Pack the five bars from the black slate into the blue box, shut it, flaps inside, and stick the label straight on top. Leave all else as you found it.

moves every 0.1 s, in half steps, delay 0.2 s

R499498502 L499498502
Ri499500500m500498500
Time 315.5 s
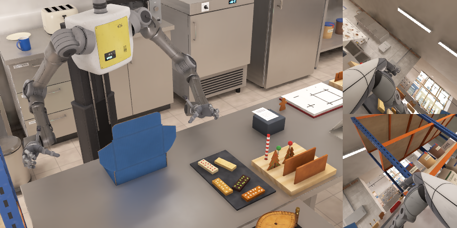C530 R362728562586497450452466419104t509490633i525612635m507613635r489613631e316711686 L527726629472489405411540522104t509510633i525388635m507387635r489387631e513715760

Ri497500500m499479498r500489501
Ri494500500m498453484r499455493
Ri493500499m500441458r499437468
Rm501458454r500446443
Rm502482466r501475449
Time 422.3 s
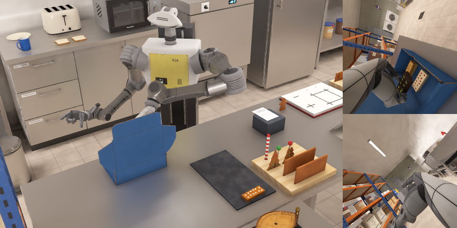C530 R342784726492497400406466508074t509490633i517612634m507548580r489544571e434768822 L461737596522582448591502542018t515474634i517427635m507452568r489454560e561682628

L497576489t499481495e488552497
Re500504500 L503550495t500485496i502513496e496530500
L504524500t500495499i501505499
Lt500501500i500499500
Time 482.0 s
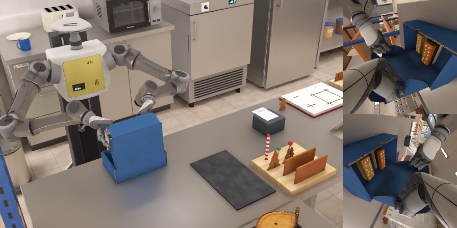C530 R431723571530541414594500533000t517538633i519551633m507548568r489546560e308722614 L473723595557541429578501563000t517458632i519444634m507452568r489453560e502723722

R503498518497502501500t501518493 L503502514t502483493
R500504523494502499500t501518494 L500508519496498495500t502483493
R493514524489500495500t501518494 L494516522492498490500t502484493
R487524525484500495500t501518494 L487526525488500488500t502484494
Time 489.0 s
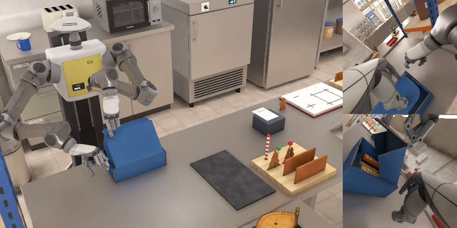C530 R417747558534591479592463489033t513517634i516584635m507547580r489544571e302721615 L427718593500600503481497598036t513485634i516413635m507453580r489456571e460717679

R549512532500500500500
R532506536
R517504527
R505500515
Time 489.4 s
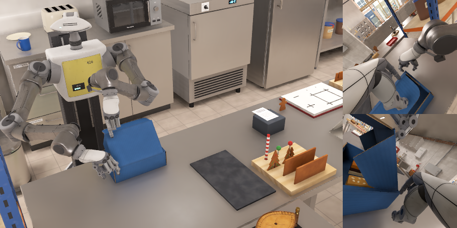C530 R428750559537593493591463482032t513517634i516584635m507547580r489544571e313721614 L427718593500600503481497598036t513485634i516413635m507453580r489456571e460717679

Li500501500
hold
hold
hold
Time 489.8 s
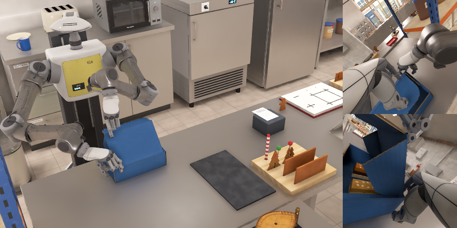C530 R430751563537593492591463482032t513517634i516584635m507547580r489544571e314723614 L427718593500600503481497598036t513485634i516413635m507453580r489456571e460717679

Lt500496500i500505500m500500499
R501498503 Lt500493499i500508499m500500497r500500497
L502500504t500494499m500500496
R502498504 Lt500494499i501507499r500500497
Lt500495500i501506500m500500497r500500497
L501498503t500497500i501504500m500500497r500500497
L501498503497500501500t500499500i500503500m500500497r500499497
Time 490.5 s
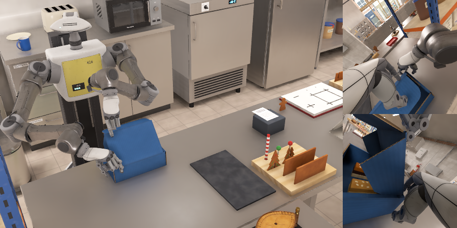C530 R430751562537593492591463482032t513517634i516584635m507547580r489544571e314723614 L427718593500600503481497598028t514480633i516418635m507453577r489456568e460717679

L500504507487500499500t500501500i500501500m500500499r500499499
R497498505500502500500 L500512512474502496500i500502500m500500501r500500501
L499516513466504494500i500501500m500500502r500500503
R499498506 L500518512466502494500m500500503
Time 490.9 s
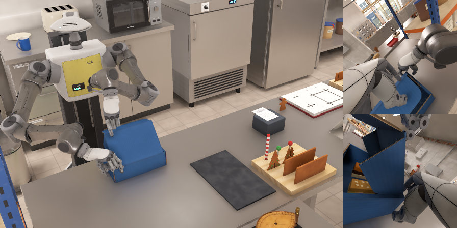C530 R431751562537593492591462482032t513517634i516584635m507547580r489544571e314723614 L427718593500600498481502598025t514477633i517420635m507453573r489455565e461719680

R499498506 L503524507468502495500r500500502
R497498505500502500500 L505530499471502494500m500500502r500501502
R497498505 L508534495479500496500t499506500i500493500m500500502
R497498505 L508534491489500498500t500500501i500499500
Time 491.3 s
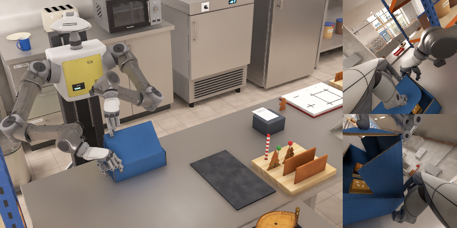C530 R430751563537593492591462481032t513517634i516584635m507547580r489544571e313723614 L427722594505596474484526595025t514478634i517421635m507453576r489456568e466731687

L506534490496500500500i500501500r500500501
L508534491
L506536494497500501500
L503536499496500500500
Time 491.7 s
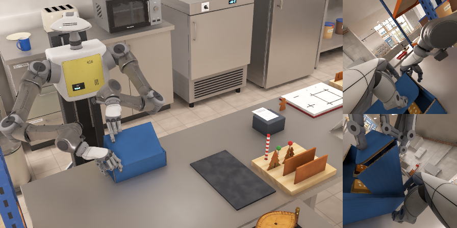C530 R429751564537593492591462480033t513517634i516586635m507547580r489544571e312723614 L428728592506593465484536592031t513483634i516419635m507453577r489457569e467738692

L499532509494500499500m500500501e505524519
Ri501498500 L496530514494500499500
L497522512
hold
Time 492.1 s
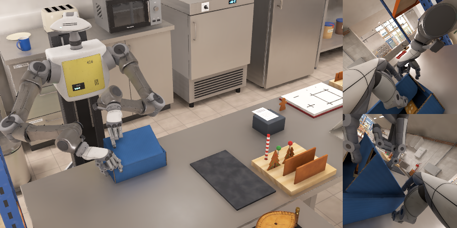C530 R429751564537593492591462480033t513517634i516586635m507547580r489544571e312723614 L429735591507592462484539591031t513483635i516419635m507453578r489456570e467743695

L501506503t501495499
Ri501497500
hold
hold
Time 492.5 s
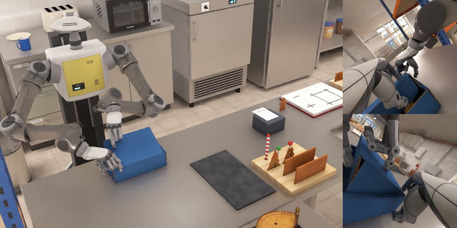C530 R429751564537593492591462480033t513517634i516586635m507547580r489544571e312723614 L428737593507591460484541590033t513484635i516417635m507453579r489456570e467746697

L499502513509502501500
L494502525515502502500
L493506526515502502500
Ri499500500 L493512524515500502500
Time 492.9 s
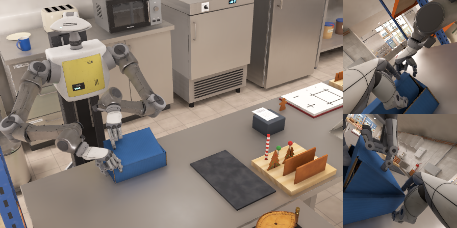C530 R429751564537593492591462480032t513517634i517584635m507547580r489544571e312723614 L427738594506593463485537591034t513483634i516414635m507453579r489456570e467746697

Ri499501500 L494518517515500502500
Ri500502500 L494524513513500501500
L497530510509500501500
Ri500501500 L499530506506500501500r500500501
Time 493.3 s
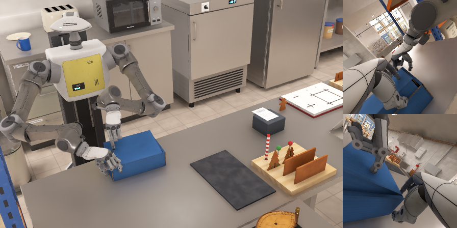C530 R429751564537593492591462480032t513517634i516583635m507547580r489544571e312723614 L426741599505596473484528595033t513482634i516413635m507453579r489456570e467745696

L500528504
L502518501
hold
hold
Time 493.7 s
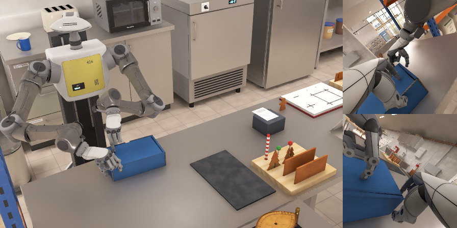C530 R429751564537593492591462480033t513517634i516585635m507547580r489544571e312723614 L425745600504597476484525596030t513481634i516416635m507453579r489456571e466747697

R499458495 L498464508t501493499i501510499r500500499
R496422491499500502500t500501500i500498500 L501426517t501485498i502517498m500500497r500500497e511458478
R488426504490494505500t501505500i500495500 L525424529498500499500t501485498i501514498
R480452521479488511500t501508500i500492500 L552450538494498499500t500488498i501511498m500500496r500500497
R484474523481488512500t502510500i500490500 L558476535494496499500t499506502i499495502m500500504r500500503
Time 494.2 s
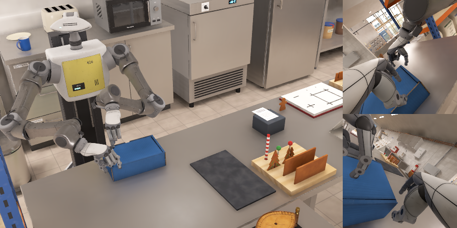C530 R429743562536593492591463480032t513517634i516584635m507547580r489544571e312719613 L425738601504597476484524596019t515475633i517425634m507453578r489456570e467743695

R493492512491492506500t501504500i500495500 L534492518t499506502i499496502
R498500503t500502500i500495500 Li499494502
R499500502500500500500t500502500i500498500 Lt501492498i501508498m500499500r500500499
Rt500501500i500496500 Lt500498500i499501500m499500500r500500501
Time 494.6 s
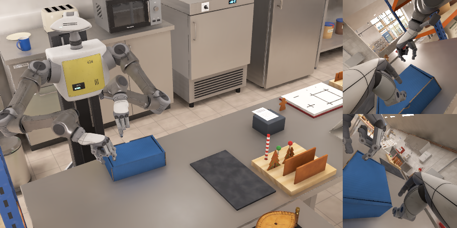C530 R426736565531594483594467491019t515526634i516575635m507547580r489544571e309714612 L435731608506596473482528594014t515471634i517428635m507454579r489457570e474742700

Rt500499500i500499500 Lt500493499i500506499m500500499r500500499
Rt500502500 L502498504t499504501i499496501m499500500r500500501
R494494510493496503500 L522496514498498499500t500502501
R486490519486490508500 L549494527494498499500i499497501m500500501
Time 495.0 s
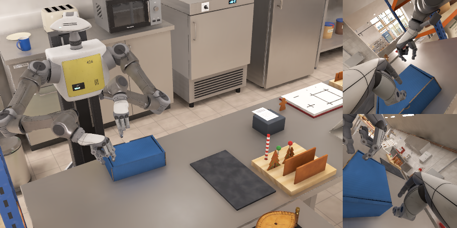C530 R425736565531594483594467491017t515527634i516572636m507547580r489544571e309714612 L435732607506596473482528595009t516468633i517431635m507453580r489457571e474742699

R481484528478486513500 L573496542492496498500
R476482532475484515500 L589498550492494498500
R473484533475484515500 L594500550492494498500
R474484531473482514500 L595500548490494497500
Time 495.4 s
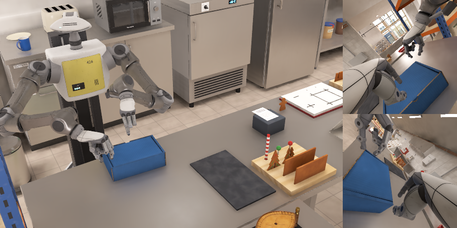C530 R422735568527593476596472500015t515529634i516572636m507547580r489544571e306712612 L445731612508595470481531593012t515470634i516429636m507453580r489457571e480744707

R472486530473482517500 L596502547490494497500e546510582
R472486530473482517500 L595502548490494497500
R472486530475482515500 L595500548490494497500
R474484531475482515500 L595500548493494496500
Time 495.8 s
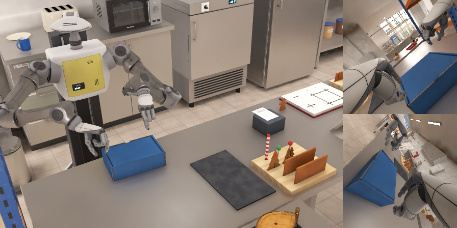C530 R416732574521589460597485518015t515529634i516572636m507547580r489544571e299708612 L466731622511593464478538590012t515470634i516429636m507453580r489457571e490748724

R478488524481488512500 L595500548493494496500
R488494512491494506500 L595502548490494497500
R497498505 L595502548490492497500
L595502548490492497500
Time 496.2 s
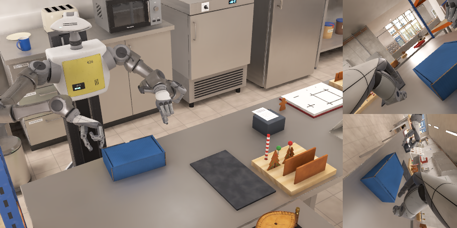C530 R411728579518582446595500531015t515529634i516572636m507547580r489544571e294703613 L487731632515590459475544586012t515470634i516429636m507453580r489457571e497749743

R499498502500500500500 L593500547490494497500
L593500547491494495500
L592500549491494495500
L593500547490492497500
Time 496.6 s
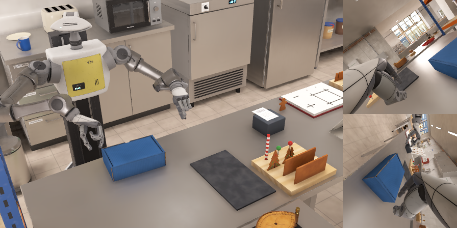C530 R410728579518582446595501532015t515529634i516572636m507547580r489544571e294703613 L509732642519586453472551582012t515470634i516429636m507453580r489457571e500749760

L593502547490492497500
L593502547490494497500
L593500547490494497500
L593500547491492495500
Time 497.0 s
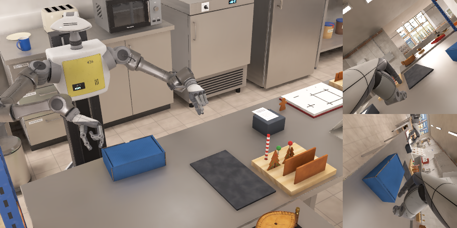C530 R410728579518582446595501532015t515529634i516572636m507547580r489544571e294703613 L530732652523582448470557577012t515470634i516429636m507453580r489457571e501748774

L592500549491492495500
L592500549490494497500
L593500547490494497500
L593500547491492495500
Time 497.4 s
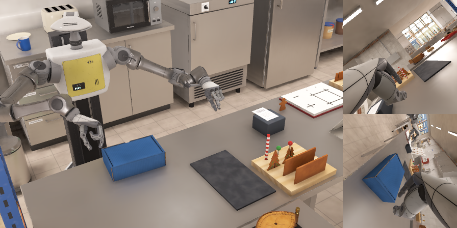C530 R410728579518582446595501532015t515529634i516572636m507547580r489544571e294703613 L551732662528578444468562571012t515470634i516429636m507453580r489457571e501745784

L591500546491492495500
L590500545490494497500
L591500546490494497500
L591500546491494495500
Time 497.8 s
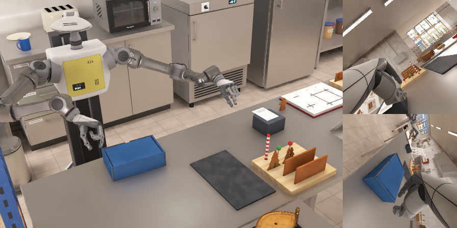C530 R411728579518582446595501532015t515529634i516572636m507547580r489544571e294703613 L573733672532573440466568565012t515470634i516429636m507453580r489457571e503739789

L578508538493494496500
L560522525495496497500e523428493
L543526517497496498500e522420490
L523516512e513450489
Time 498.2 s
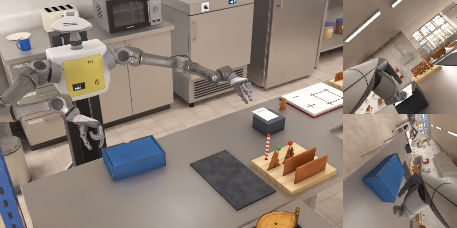C530 R411728580518582445595501532015t515529634i516572636m507547580r489544571e294703613 L593734681536568437466573559012t515470634i516429636m507453580r489457571e507725792

L506508506500498500500
hold
L497500501
hold
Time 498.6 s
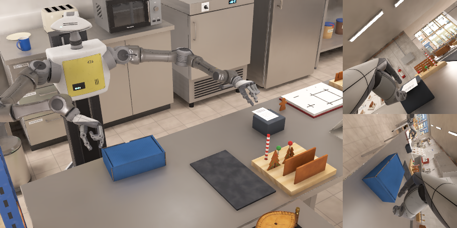C530 R411728579518582445595501532015t515529634i516572636m507547580r489544571e294703613 L599739683538566436465575557012t515470634i516429636m507453580r489457571e510715792

hold
hold
hold
R496498500
R494500499
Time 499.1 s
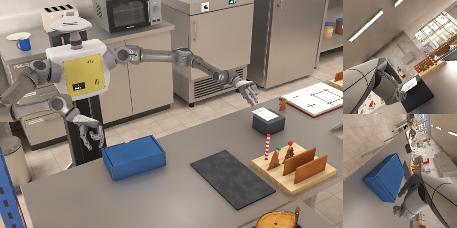C530 R411728579518582446595501532015t515529634i516572636m507547580r489544571e294703613 L599739683538567436465574557012t515470634i516429636m507453580r489457571e510715791

hold
hold
hold
L500514488
L507530476e492574455
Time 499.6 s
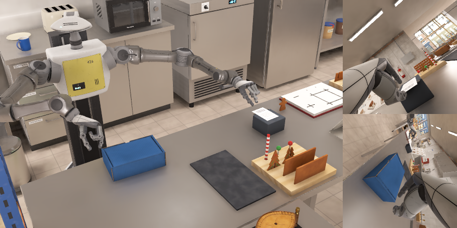C530 R410729579518582446595501532015t515529634i516572636m507547580r489544571e294703613 L599739683538567436465574557012t515470634i516429636m507453580r489457571e510715791

L512528472e493572446
L513516475e498542450
L512504477
L511498478t500497500i500503500
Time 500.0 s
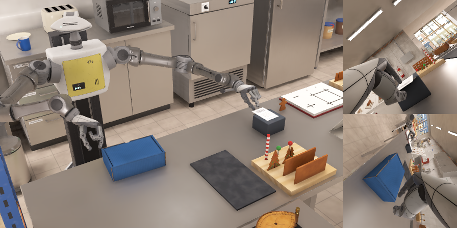C530 R410729579517582446595501532015t515529634i516572636m507547580r489544571e294703613 L601744679538567436465574557012t515470634i516429636m507453580r489457571e509726784

L507494485t501494500i501506500
R497498501 L501494494i501506500
Lt501495500i501506500
L497492501t501496500i501506500
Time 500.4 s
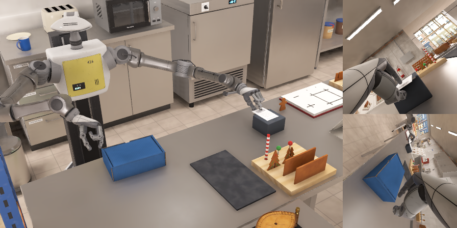C530 R410729579518582445595501532015t515529634i516572636m507547580r489544571e294703613 L604745674538567436465574557009t516467634i516432636m507453580r489457571e509729777

Lt501496500i501506500
L497492501t501496500i501506500
L497492501t501496500i500505500
L497490501t500498499i500504498
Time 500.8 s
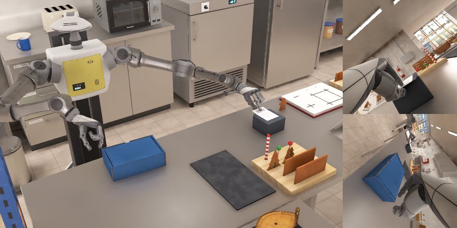C530 R410728579518582445595501532015t515529634i516572636m507547580r489544571e294703613 L604744674538567436465574557000t517461634i518439636m507453580r489457571e510728776

L496488500t500495498i501508497m500500498r500500499
L496486500t501491496i502511495m500500496r500500497
L497482501t501488496i502509496
L497476501t501488496i501507496m500500497r500500497
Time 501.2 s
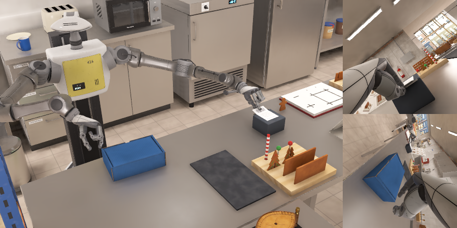C530 R410729579517582446595501532015t515529634i516572636m507547580r489544571e294703613 L604743674538567436465574557000t517460634i518444636m507453580r489457571e510727777

L499462495t501489496m500500497r500500497
L502450489t500490496m500500497r500500497
L508440484t500491498i502510497m500500497r500500497
L510434480t500493498i502511496m500500497r500499497
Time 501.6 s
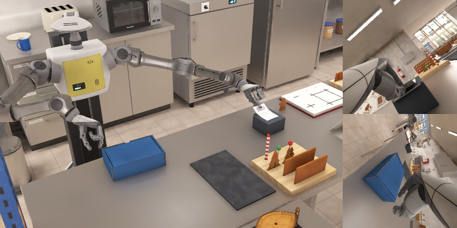C530 R410728579517582445595501532015t515529634i516572636m507547580r489544571e294703613 L605738673538567436465574557000t517457633i518445635m507453575r489456567e511725776

L506422487t500493498i502511496m500500497r500499497
L500416496t500492497m500500497r500499497e510452492
L496436500t500491497m500500497e504466498
L496468502t500492497m500499498r500499498
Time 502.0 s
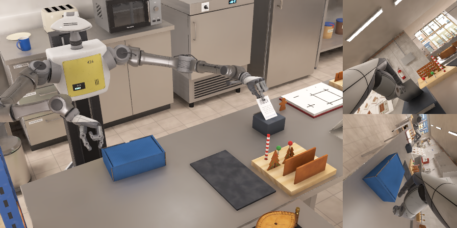C530 R410729579517582446595501532015t515529634i516572636m507547580r489544571e294703613 L607725669538567436465574557000t517456633i518445635m507453572r489456563e513718772

L497490501t500492497m500499498
L497496501t500492497m500499499r500498499
Lt500492497m500499499
Lt500492497
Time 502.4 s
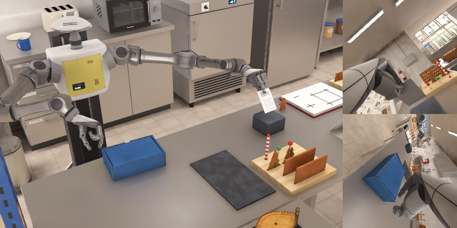C530 R410729579518582445595501532015t515529634i516572636m507547580r489544571e294703613 L607716669538567436465574557000t518456633i518445635m507452569r489455561e514713772

Lt500492497
Lt500492497
L494496499t500492497
L491496499t500492497
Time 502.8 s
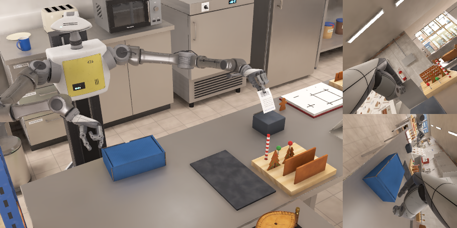C530 R410728579518582445595501532015t515529634i516572636m507547580r489544571e294703613 L607716669538567436465574557000t518456633i518445635m507451568r489453560e514713772

L493496500t500491498
Lt500491498
Lt500491497
Lt500492497
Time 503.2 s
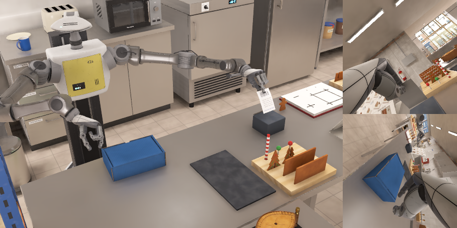C530 R410729579518582446595501532015t515529634i516572636m507547580r489544571e294703613 L607716669538567436465574557000t517456633i518445635m507451568r489453560e514713773

L484496495t500492497
L449498480t500492497
L414500464498502499500t500492497
L397500454t499492497
